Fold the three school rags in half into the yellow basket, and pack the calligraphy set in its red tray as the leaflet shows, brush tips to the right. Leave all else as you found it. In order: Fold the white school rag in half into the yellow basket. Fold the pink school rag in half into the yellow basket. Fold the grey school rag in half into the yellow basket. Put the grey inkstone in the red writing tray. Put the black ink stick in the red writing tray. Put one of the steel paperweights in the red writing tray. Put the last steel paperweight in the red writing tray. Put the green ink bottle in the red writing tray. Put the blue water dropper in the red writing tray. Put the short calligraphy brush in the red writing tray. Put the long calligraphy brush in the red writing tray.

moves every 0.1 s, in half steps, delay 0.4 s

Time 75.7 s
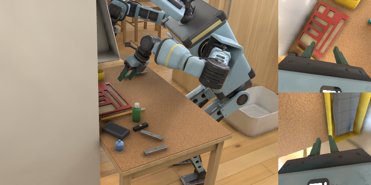C530 R456672673468595494419470450027e491637750 L492671567449586510560526576062e583636518

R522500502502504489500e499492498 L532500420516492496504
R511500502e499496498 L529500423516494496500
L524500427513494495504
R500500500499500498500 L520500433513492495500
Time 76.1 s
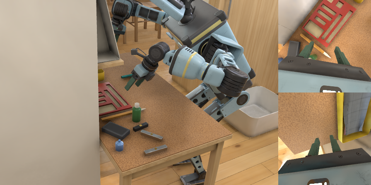C530 R467671675475597496415476452035e492636752 L501671549451586518556515582070e599642515

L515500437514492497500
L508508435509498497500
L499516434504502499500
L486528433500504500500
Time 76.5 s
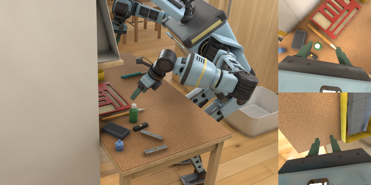C530 R469671675479598497414480453035e492635751 L506671533453585525552504586078e607644515

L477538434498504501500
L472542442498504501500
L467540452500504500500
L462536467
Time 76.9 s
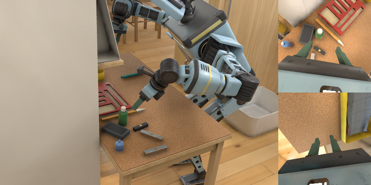C530 R469671675479598497414480453035e492635751 L505675516454584529552499585078e606645515

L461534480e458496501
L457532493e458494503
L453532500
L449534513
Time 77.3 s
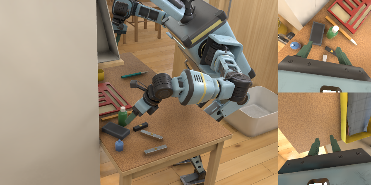C530 R469671675479598497414480453035e492635751 L499683508455584531554499584078e597645515

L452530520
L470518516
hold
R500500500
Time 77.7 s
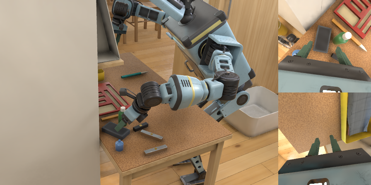C530 R469671675479598497414480453035e492636751 L489690508455584530554499584078e587645516

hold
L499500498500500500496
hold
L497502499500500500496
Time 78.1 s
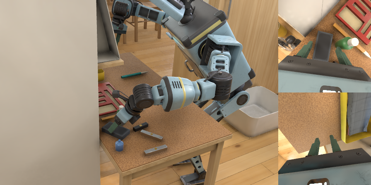C530 R469671675479598497414480453035e492636751 L485693510455584530554499584078e584646517

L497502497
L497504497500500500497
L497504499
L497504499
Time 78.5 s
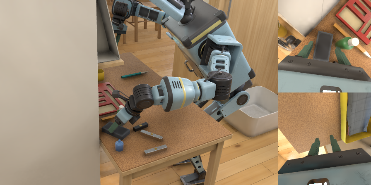C530 R469671675479598497414480453035e492636751 L485693509455584530554499584070e584646517

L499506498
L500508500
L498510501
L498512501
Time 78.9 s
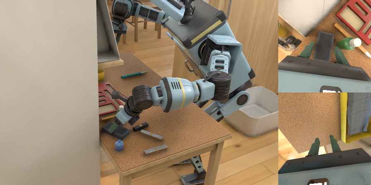C530 R469671675479598497414480453035e492636751 L484694509455584530554499584067e583646517

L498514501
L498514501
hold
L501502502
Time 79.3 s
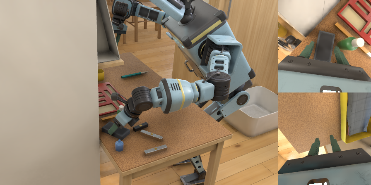C530 R469671675479598497414480453035e492636751 L484696509455584530554499584067e582647517

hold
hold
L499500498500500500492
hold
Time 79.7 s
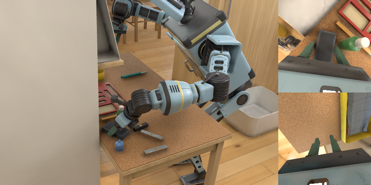C530 R469671675479598497414480453035e492636751 L484698509455584530554499584067e582647517

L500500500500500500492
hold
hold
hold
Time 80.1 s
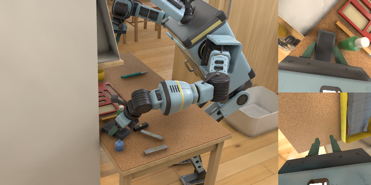C530 R469671675479598497414480453035e492636751 L484698509455584530554499584059e582647517

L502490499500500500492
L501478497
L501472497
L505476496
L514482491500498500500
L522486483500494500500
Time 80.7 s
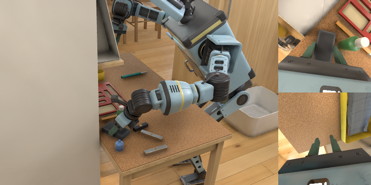C530 R468671675479598497414480453035e492636751 L484697509455584530554499584058e582647517

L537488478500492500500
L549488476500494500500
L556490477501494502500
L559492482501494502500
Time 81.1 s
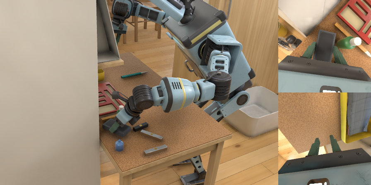C530 R468671675479598497414480453035e492636751 L486692507455584529553499585058e585646517

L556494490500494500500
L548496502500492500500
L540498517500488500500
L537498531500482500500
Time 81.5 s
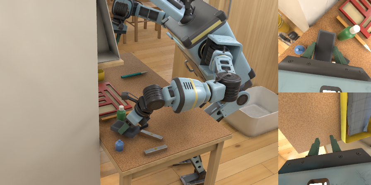C530 R469671675479598497414480453035e492636751 L497691502452584527548499587058e597647515

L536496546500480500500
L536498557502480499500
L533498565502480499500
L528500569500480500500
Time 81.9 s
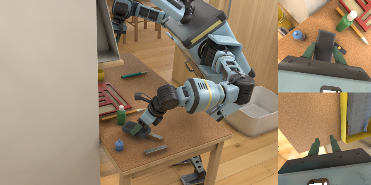C530 R468671675479598497414480453035e492636751 L507690504451584523541500591058e610648516

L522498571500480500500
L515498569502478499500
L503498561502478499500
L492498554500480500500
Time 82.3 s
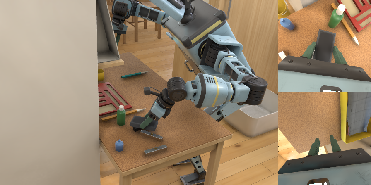C530 R469671675479598497414480453035e492636751 L514690517448584515526500597058e621650518

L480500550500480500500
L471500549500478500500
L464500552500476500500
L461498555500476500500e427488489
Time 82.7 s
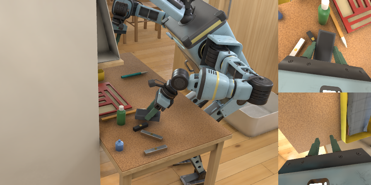C530 R469671675479598497414480453035e492636751 L516690531446584506510499599058e622650518

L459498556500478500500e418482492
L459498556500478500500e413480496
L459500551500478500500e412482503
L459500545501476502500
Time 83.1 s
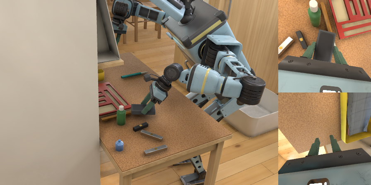C530 R469671675479598497414480453035e492635751 L509690542446584496493500600058e609648516

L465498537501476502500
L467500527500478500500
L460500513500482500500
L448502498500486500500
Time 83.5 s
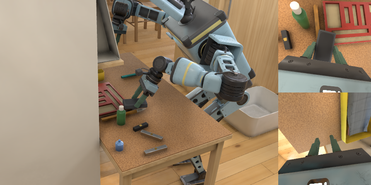C530 R468672675479598497414480453035e492636751 L500690554447584487476500597058e590644516

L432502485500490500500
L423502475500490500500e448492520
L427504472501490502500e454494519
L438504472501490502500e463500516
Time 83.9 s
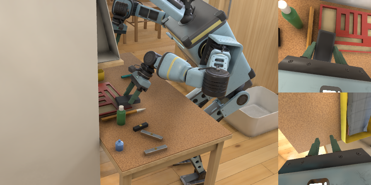C530 R469671675479598497414480453035e492636751 L491691559450584479462500592058e576643519

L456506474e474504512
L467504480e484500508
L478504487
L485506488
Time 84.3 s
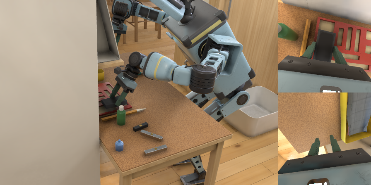C530 R468672675479598497414480453035e492636751 L474692553452584475453499588058e566642523

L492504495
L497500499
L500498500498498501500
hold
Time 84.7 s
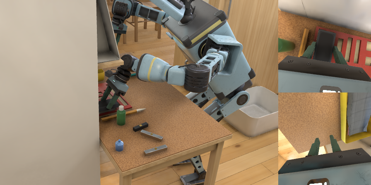C530 R469671675479598497414480453035e492635751 L469693549452584475453499588058e563643525

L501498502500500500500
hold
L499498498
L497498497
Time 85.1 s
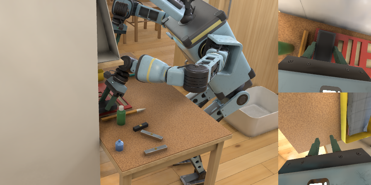C530 R469671675479598497414480453035e492635751 L468694549452584474452500588058e562643525

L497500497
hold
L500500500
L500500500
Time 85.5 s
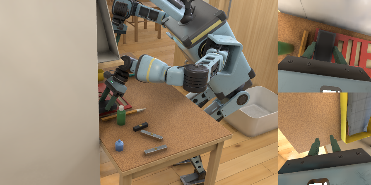C530 R469671675479598497414480453035e492635751 L468694548452584475452499588058e562643525

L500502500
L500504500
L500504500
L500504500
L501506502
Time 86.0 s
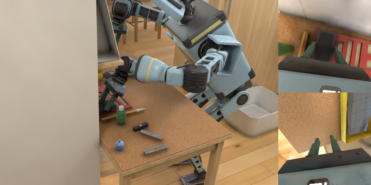C530 R469671675479598497414480453035e492635751 L467694548452584475452499588058e562643525

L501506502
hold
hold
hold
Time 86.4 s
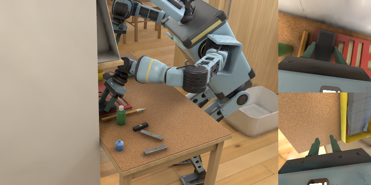C530 R469671675479598497414480453035e492635751 L467696548452584475452499588058e562644525

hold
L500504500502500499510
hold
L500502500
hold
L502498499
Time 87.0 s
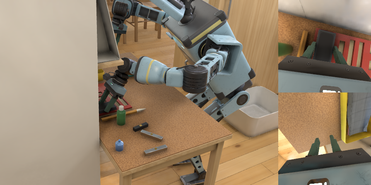C530 R469671675479598497414480453035e492635751 L467696548452584474453500588058e562644525

L506490500
L510480505
L514474508
L511478507
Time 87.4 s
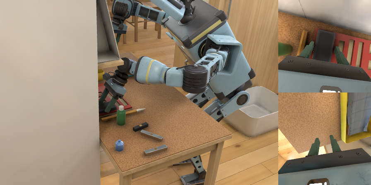C530 R469671675479598497414480453035e492635751 L467696549452584475453500588068e562644525

hold
L500498500
hold
hold
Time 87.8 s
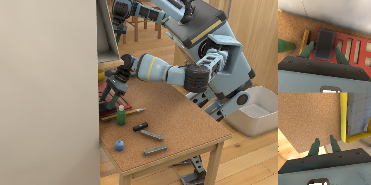C530 R469671675479598497414480453035e492635751 L470691550452584475453499588068e563642524

L511492507499510496497
L524486512497520493493
L533482515497524491500
L540484515498524488497
L544486516498522488500e527486488
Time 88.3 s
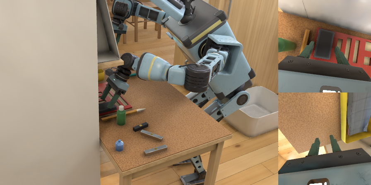C530 R468671675479598497414480453035e492635751 L471691550452585476455500589065e564642524

L544488516497522491496
L545488513497524491500
L543488512498524490496
L539490507498522488500
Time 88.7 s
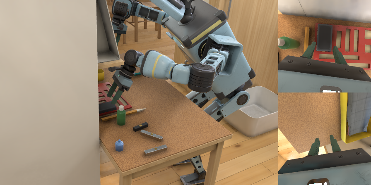C530 R469671675479598496414480453035e492636751 L478687553455587481470505595058e569640522

L533492503498522488500
L526492501498526490500
L522492496499530492497
L521492494500530494500
